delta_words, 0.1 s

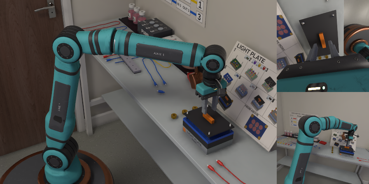R 259 962 1301, 0 100 0, -88 0 -47, 36. Base. Camera 1110, -1 56 83, 100 2 0

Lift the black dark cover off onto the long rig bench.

R right 1 down 4 tipaway 0 B500500500
